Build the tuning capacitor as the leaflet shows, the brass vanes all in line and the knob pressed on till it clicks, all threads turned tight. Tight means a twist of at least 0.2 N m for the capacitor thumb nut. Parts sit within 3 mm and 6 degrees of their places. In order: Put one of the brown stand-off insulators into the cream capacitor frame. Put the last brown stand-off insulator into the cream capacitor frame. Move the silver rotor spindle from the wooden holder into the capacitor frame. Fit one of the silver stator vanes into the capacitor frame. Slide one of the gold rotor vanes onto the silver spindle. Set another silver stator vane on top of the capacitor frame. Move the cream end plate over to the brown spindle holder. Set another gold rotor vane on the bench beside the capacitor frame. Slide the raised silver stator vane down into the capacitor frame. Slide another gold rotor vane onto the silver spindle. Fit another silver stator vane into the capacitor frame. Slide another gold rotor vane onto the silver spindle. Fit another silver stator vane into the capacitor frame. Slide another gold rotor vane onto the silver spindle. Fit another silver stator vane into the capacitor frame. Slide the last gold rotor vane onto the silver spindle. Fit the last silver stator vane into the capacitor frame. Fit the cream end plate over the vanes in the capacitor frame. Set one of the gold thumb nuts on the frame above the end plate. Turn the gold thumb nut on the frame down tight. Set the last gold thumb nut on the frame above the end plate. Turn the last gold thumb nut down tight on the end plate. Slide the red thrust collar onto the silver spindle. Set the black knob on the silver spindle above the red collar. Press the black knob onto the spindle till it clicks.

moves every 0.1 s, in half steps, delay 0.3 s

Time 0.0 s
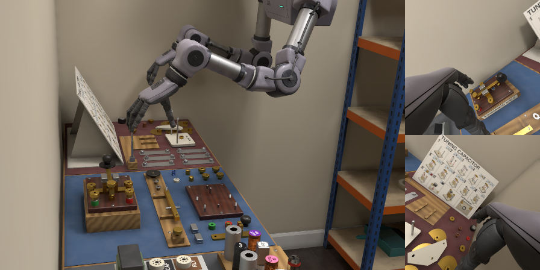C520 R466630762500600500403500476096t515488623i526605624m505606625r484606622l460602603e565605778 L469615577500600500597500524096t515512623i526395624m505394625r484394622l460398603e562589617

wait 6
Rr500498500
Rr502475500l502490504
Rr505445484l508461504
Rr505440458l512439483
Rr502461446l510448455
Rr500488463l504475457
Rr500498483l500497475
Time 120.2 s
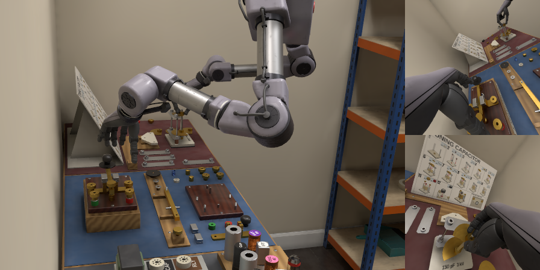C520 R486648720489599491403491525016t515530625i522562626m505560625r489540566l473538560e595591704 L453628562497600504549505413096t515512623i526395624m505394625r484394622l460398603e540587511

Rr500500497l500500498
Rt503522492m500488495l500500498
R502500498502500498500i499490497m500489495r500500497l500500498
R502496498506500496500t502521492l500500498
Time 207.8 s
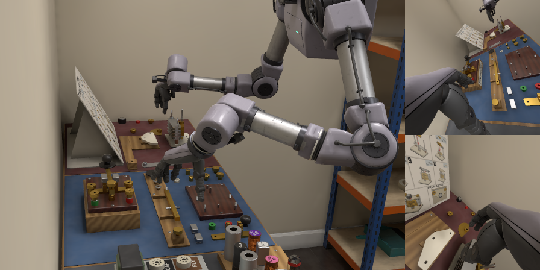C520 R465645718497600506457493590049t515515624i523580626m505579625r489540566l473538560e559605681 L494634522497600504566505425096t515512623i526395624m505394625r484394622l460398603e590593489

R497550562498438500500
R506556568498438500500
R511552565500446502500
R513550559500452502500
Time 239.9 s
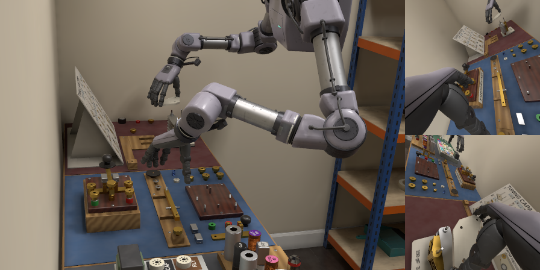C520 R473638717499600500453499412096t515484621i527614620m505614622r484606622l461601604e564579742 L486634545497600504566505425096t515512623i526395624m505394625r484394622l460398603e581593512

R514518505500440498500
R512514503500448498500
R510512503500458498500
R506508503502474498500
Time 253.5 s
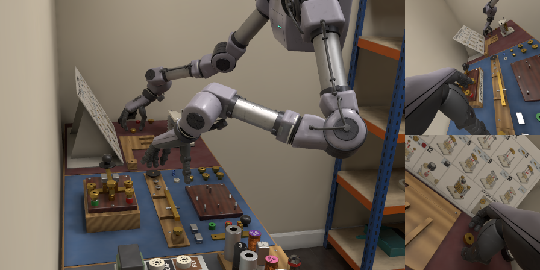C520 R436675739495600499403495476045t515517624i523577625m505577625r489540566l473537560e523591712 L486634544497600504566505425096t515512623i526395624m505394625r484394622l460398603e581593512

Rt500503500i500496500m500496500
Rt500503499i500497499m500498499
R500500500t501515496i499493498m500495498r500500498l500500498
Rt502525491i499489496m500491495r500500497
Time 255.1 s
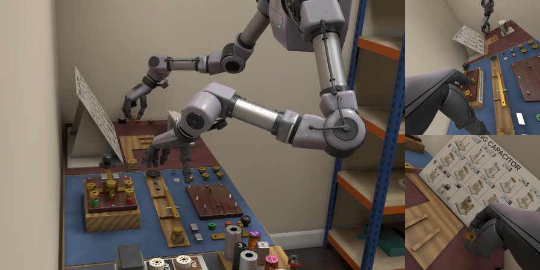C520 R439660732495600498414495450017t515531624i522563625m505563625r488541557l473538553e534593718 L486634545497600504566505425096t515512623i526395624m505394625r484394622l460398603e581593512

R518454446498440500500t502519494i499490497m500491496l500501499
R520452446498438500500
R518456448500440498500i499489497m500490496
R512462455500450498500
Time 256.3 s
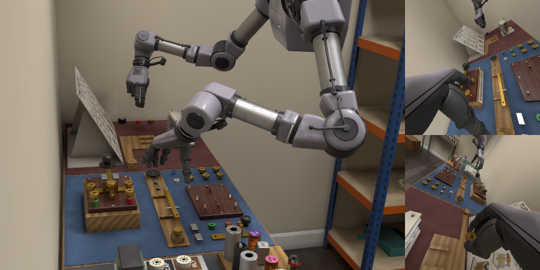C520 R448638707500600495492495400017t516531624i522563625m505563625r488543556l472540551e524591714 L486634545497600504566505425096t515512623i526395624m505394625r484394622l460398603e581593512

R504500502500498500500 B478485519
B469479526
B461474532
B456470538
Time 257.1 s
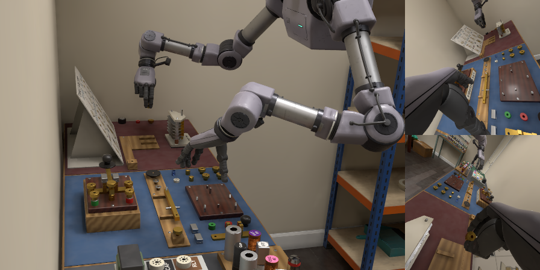C520 R457638706500600495504495400017t515531624i522563625m505563625r488543556l472540551e531590721 L512634548496600503574505433096t515512623i526395624m505394625r484394622l460398603e611593527

B448464545
Rt502518494i499491497m500492497 B451466543
Rt502519493i499490497 B455469538
Rt502520493m500491497 B461473533
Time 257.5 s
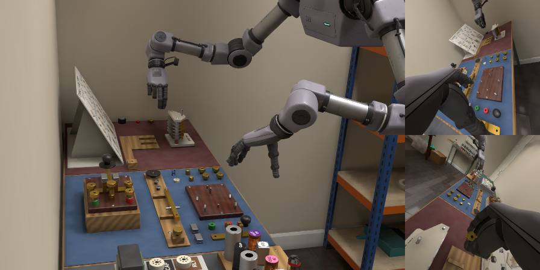C520 R467638706501600495516495401017t515531624i522563625m505563625r488543556l472540551e540590731 L541634556496600503582505442096t515512623i526395624m505394625r484394622l460398603e646593550

B469479526
B477485520
B486491513
hold
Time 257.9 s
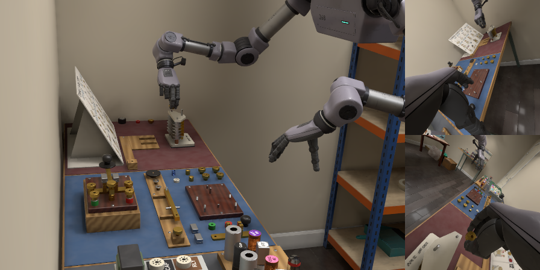C520 R478638708502600495530495405017t516531624i522563625m505563625r488543556l472540551e546590741 L572634570495600503589505454096t515512623i526395624m505394625r484394622l460398603e673593574

Rt501518494m500491496
hold
hold
hold
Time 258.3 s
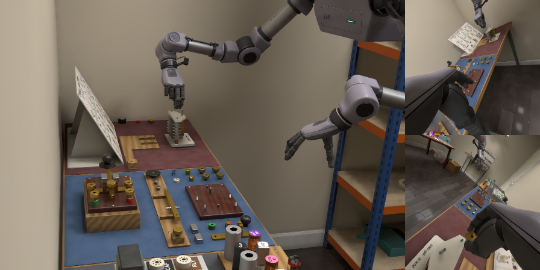C520 R482638709502600495534495406017t516531624i522563625m505563625r488543556l472540551e548590744 L581634575495600502591505458096t515512623i526395624m505394625r484394622l460398603e682593583

hold
hold
R504510496
R507520493
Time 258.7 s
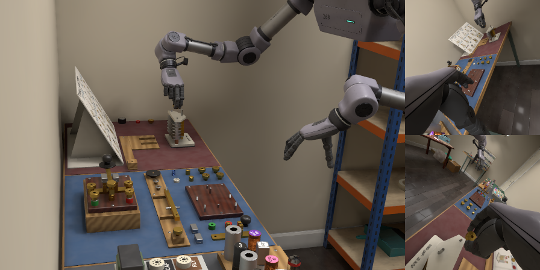C520 R481638708502600495534495406017t515531624i522563625m505563625r488543556l472540551e548590744 L581634574495600502591505458096t515512623i526395624m505394625r484394622l460398603e681593583

R507522493
R505518494500498500500
R502510496
R500506496
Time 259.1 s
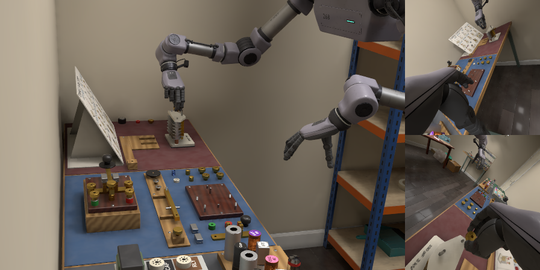C520 R482641707502600495534495406017t515531624i522563625m505563625r488543556l472540551e548591744 L581634574495600502591505458096t515512623i526395624m505394625r484394622l460398603e681593583

hold
R500500500
hold
hold
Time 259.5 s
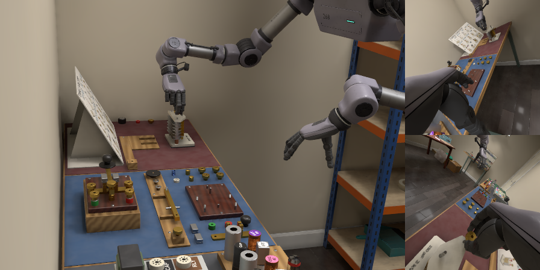C520 R483643706502600495534495406017t515531624i522563625m505563625r488543556l472540551e549592742 L581634574495600502591505458096t515512623i526395624m505394625r484394622l460398603e681593583

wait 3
R500510504
R500518506
R500520504
R500516500500500502500
hold
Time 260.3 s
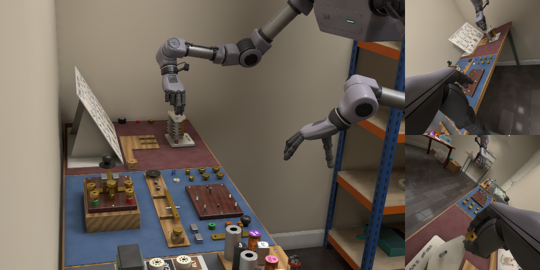C520 R483644707502600495534495406017t515531624i522563625m505563625r488543556l472540551e549592742 L581634574495600502591505458096t515512623i526395624m505394625r484394622l460398603e681593583

hold
hold
R500502502
R500502502500502500500
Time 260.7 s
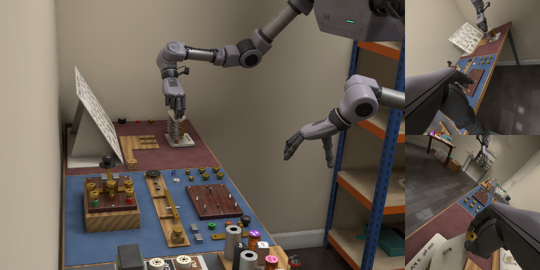C520 R483647707501600495534495406017t515531624i522563625m505564625r488543556l472540551e549592741 L581634574495600502591505458096t515512623i526395624m505394625r484394622l460398603e681593583

R500502502500516500500
R500502502500534500500
R500502502500556500500
R502502502500576500500t503518494i499489497m500489496
R502502502500586500500
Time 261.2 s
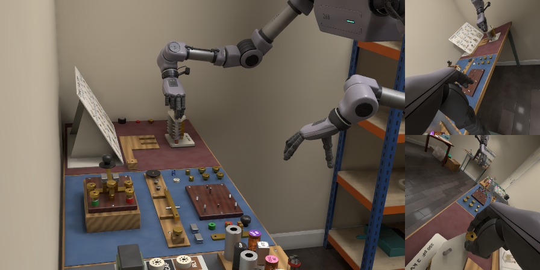C520 R483647707501600495530495405017t515532624i522563625m505564625r488543556l472540551e550593743 L581634574495600502591505458096t515512623i526395624m505394625r484394622l460398603e681593583

R502502502500586500500
R502502500500586502500
R502502500500586502500
R500502500498588502500t501517495m500490496
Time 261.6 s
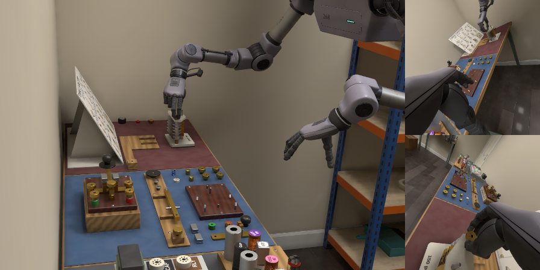C520 R483647707499600496486496401017t515532624i522564625m505564625r488543556l472540551e564598753 L581634574495600502591505458096t515512623i526395624m505394625r484394622l460398603e681593583

R500502500500590502500
R500502500500586500500
R500502500500586500500t501516495i499490497m500492496
R500502500502588500500t502515495i499491497
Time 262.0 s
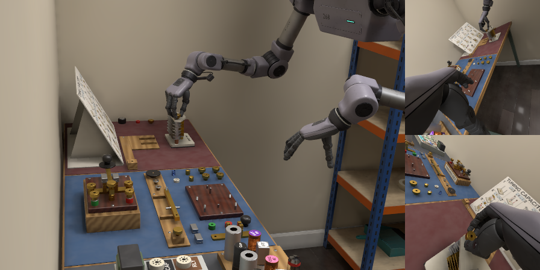C520 R483647706496600497424495436017t516531624i522564626m505563625r488543556l472540551e579605749 L581634574495600502591505458096t515512623i526395624m505394625r484394622l460398603e681593583

R500502500502588500500t501514496m500493497
R500502500502586502500i499492497
R500502500502586502500t502516495i499491497m500492497
R498502500502586500500t502517494
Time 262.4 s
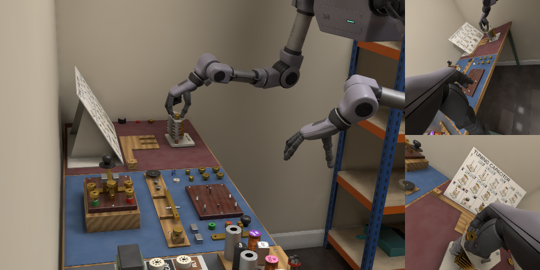C520 R483647706496600499400496496017t515531624i522563625m505563625r488543556l472540551e587610731 L581634574495600502591505458096t515512623i526395624m505394625r484394622l460398603e681593583

R498502500502586498500t502518494i499490497m500491496
R498502500502588500500t502519494
R498502502502586500500t502520493i499489497m500490496
R498500502500586500500t502521493
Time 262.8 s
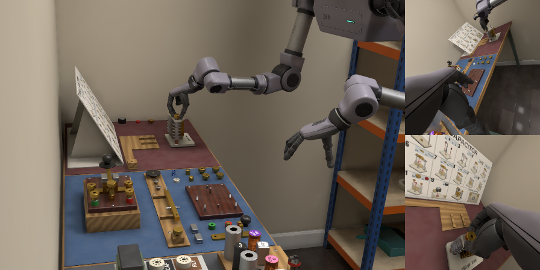C520 R482648706495600502414495550017t515531624i522563625m505563625r488543556l472540551e583609714 L581634574495600502591505458096t515512623i526395624m505394625r484394622l460398603e681593583

R498502502500588500500
R498502502500586498500
R498502502500582498500t503520493
R498500502500568500500t503518494i499490497m500491496
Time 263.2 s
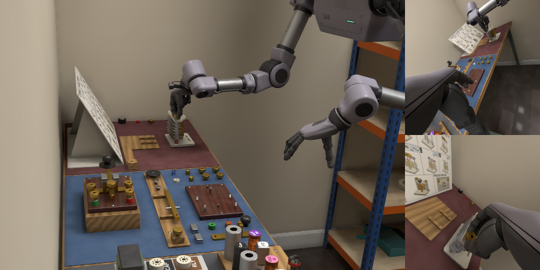C520 R482648706498600504462495592017t515531624i522563625m505563625r488543556l472540551e569602704 L581634574495600502591505458096t515512623i526395624m505394625r484394622l460398603e681593583

R500500502500552500500i499491497
R500496502500528500500t503517495m500492497
R498494502
R498494502t502517495
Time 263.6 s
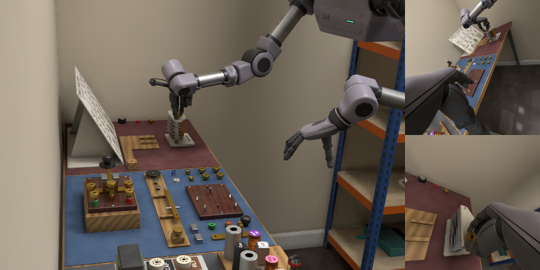C520 R482648706501600505529495596017t515531624i522563625m505563625r488543556l472540551e552592700 L581634574495600502591505458096t515512623i526395624m505394625r484394622l460398603e681593583

Rt502516495i499492497
Rm500493497
Rt502515496i500493498
Rt502511497i500495499m500495498
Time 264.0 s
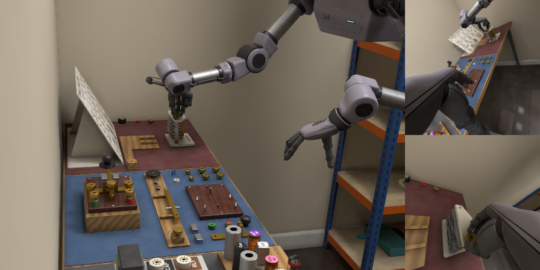C520 R482647706502600505541495591017t515530624i522562625m505563625r488543556l472540551e548589699 L581634574495600502591505458096t515512623i526395624m505394625r484394622l460398603e681593583

R498496500500498500500t500504499i500498499m500498499
R498496500500496500500t500499500i500500499m500501500
R500496500500492500500i500501500
R500498500500486500500m500501500
R502502500500466500500t500499500i500501501
R502502500500442500500t500497500i500503500m500503500
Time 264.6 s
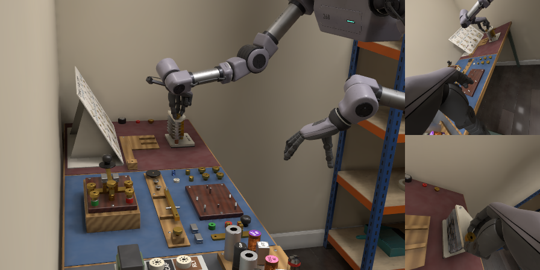C520 R482647706502600505539495592020t515529624i522563625m505564625r488543556l472540551e549589699 L581634574495600502591505458096t515512623i526395624m505394625r484394622l460398603e681593583

R504504500500418500500t500494500i501506500m500506500r500499503l500499502
R504504500500400500500t500494500r500497506l501498505
R504504502502390500500t500497500m500503500r500497506l501497506
R504504502500386502500r500498506l500498505
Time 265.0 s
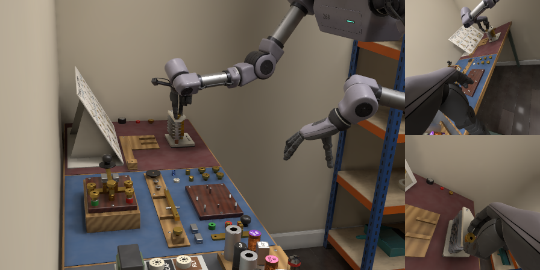C520 R482647706500600505506495600024t515526624i522566626m505566625r488543556l472540551e556595701 L581634574495600502591505458096t515512623i526395624m505394625r484394622l460398603e681593583

R502502502500388502500t500501500r500499505l500500504
R502500504500388502500
R500500502498388500500r500500502
R500500502498388500500l500500501
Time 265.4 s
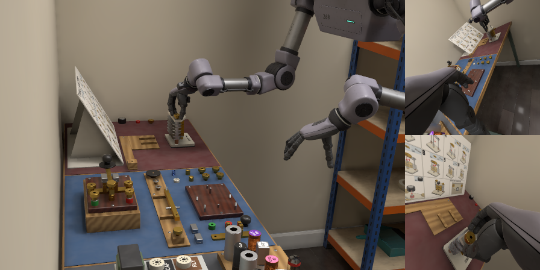C520 R482647706497600504431495572033t515522624i523570626m505570625r489540563l473537557e577606709 L581634574495600502591505458096t515512623i526395624m505394625r484394622l460398603e681593583

R498500500498386500500
R498500500498388500500
R498500500496388500500
R498500500496388498500
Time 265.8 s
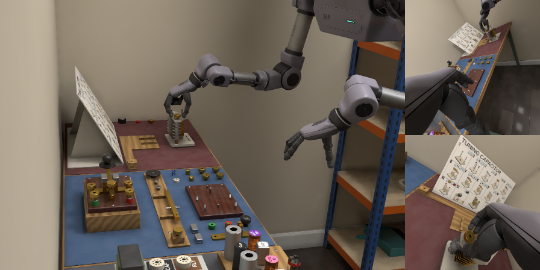C520 R483647707495600501400495495032t515523624i523570626m505570625r489540566l473538559e587610728 L581634574495600502591505458096t515512623i526395624m505394625r484394622l460398603e681593583

R498500502498390498500
R498498500498390498500
R498496500498390496500
R498496500498386496500
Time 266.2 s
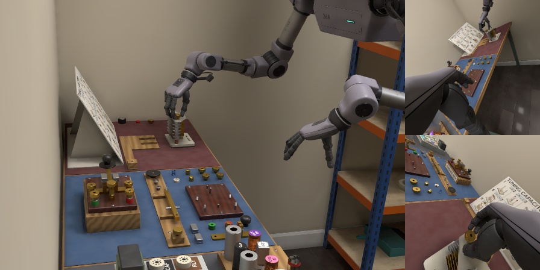C520 R482648707496600498438496422032t515523624i523570626m505570625r489540566l473538559e577604750 L581634574495600502591505458096t515512623i526395624m505394625r484394622l460398603e681593583

R498496498498386496500
R498498496498392496500
R500496496500408496500
R502496498500432496500
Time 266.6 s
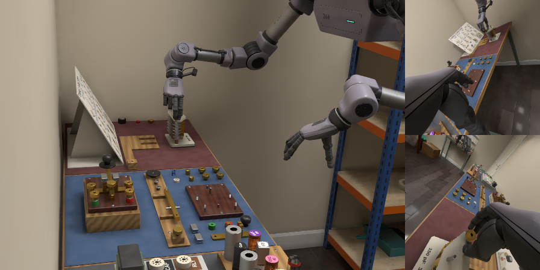C520 R482648707499600496507496400032t515523624i523570626m505570625r489540566l473538559e556596748 L581634574495600502591505458096t515512623i526395624m505394625r484394622l460398603e681593583

R504498500502456498500
R502498500502476498500
R500498498502490498500
hold
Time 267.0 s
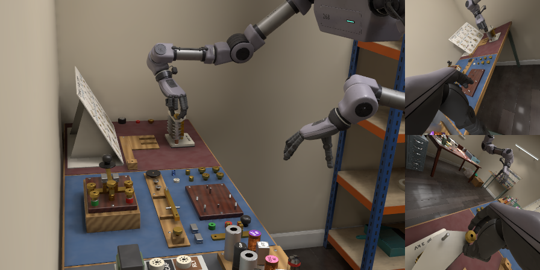C520 R482648707503600496570495429032t515523624i523570626m505570625r489540566l473538559e539586729 L581634574495600502591505458096t515512623i526395624m505394625r484394622l460398603e681593583

R500500500
hold
Rt500502500i500497500m500498500
R502500498t500505500i499494500m500495500
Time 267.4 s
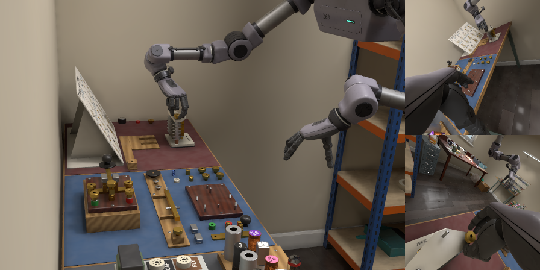C520 R482647707504600497575495435032t515523624i523570626m505570625r489540566l473538559e536583725 L581634574495600502591505458096t515512623i526395624m505394625r484394622l460398603e681593583

R501500494500504500500t500505500m500495500
R502500496500508500500t500505500i499494500m500495500
R500500498500514500500t500505500m500495500
R500500502500532500500t500504499i500498499m500499499
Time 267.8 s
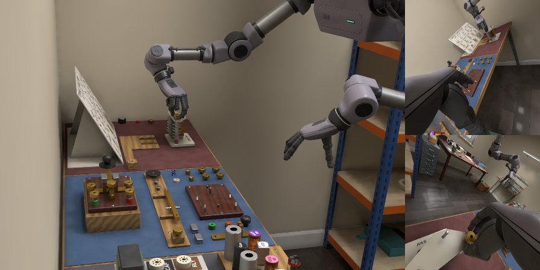C520 R482647706504600497575495434026t515526624i522566626m505567626r489540566l473538559e537583725 L581634574495600502591505458096t515512623i526395624m505394625r484394622l460398603e681593583

R500500502498552500500t501509497i500496498m500498498r500501498l500500498
R502502502498572500500t502513496i499493497m500496497r500500497
R500500502500586500500l500500497
R502500502500592502500t502512497i499491498m500495499r500500497
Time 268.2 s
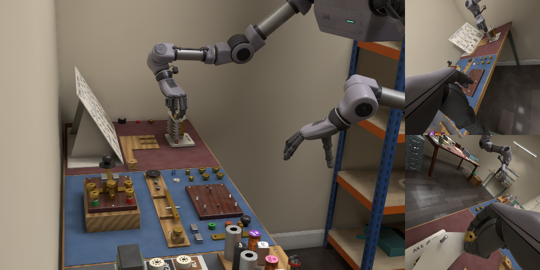C520 R482647706503600497565495424020t515528625i522564626m505563625r489540566l473538559e540586729 L581634574495600502591505458096t515512623i526395624m505394625r484394622l460398603e681593583

R504500500498592502500r500500497l500500498
R504500500498592502500l500500498
R504500500498596502500t503512497r500500497l500500498
R504500500498594502500
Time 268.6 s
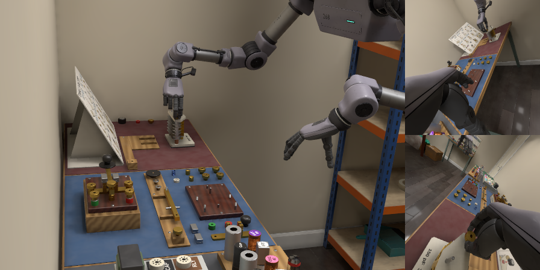C520 R482647706500600496502496400018t514530624i522564625m505563624r489540562l473538556e555595746 L581634574495600502591505458096t515512623i526395624m505394625r484394622l460398603e681593583

R504502500498594502500r500501497l500501498
R502502498500594500500
R504500498500594500500
R504500498502592502500t504512497m500495498r500501499l500501498
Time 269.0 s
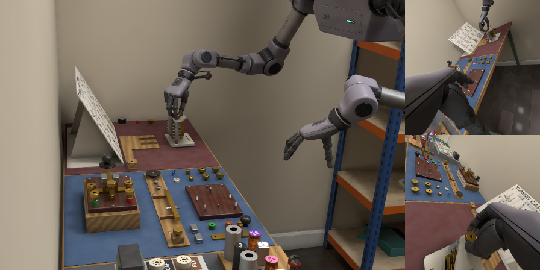C520 R483647706497600496436495423018t514530624i522563626m505563625r489540559l473538554e573602753 L581634574495600502591505458096t515512623i526395624m505394625r484394622l460398603e681593583

R504502496502594502500
R502502496502594500500
R502500496502592500500t503511497r500501499l500501499
R502500496502594500500
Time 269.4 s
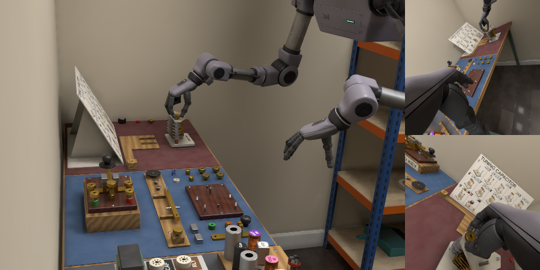C520 R483647706495600498402495483017t515531624i522564626m505563625r488542557l473539552e585609738 L581634574495600502591505458096t515512623i526395624m505394625r484394622l460398603e681593583

R501502494502594500500
R500502494502592500500
R500500494502594498500
R500500494502596498500
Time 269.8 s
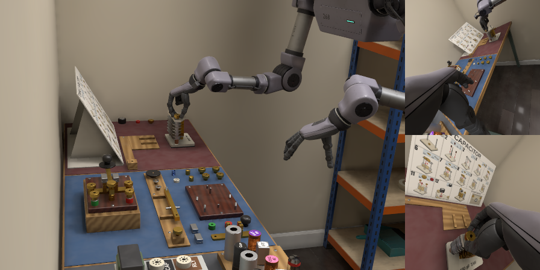C520 R483648706495600501414495551017t515531624i522564626m505563625r488543556l472540551e585610718 L581634574495600502591505458096t515512623i526395624m505394625r484394622l460398603e681593583

R498500496502594498500
R498500496502594498500
R498500498500590498500
R500500498500576498500
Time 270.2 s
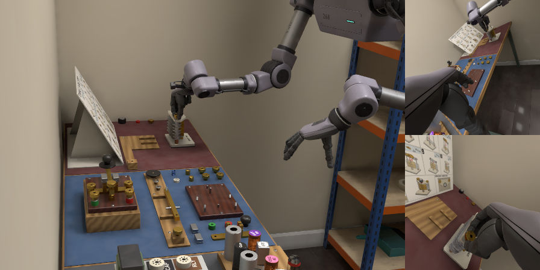C520 R483648706497600504468495595017t515531624i522564626m505562625r488543556l472540551e572604705 L581634574495600502591505458096t515512623i526395624m505394625r484394622l460398603e681593583

R500498500502560498500
R500498500502534498500
R500500500500512498500
Rt502507498i499493498m500498499
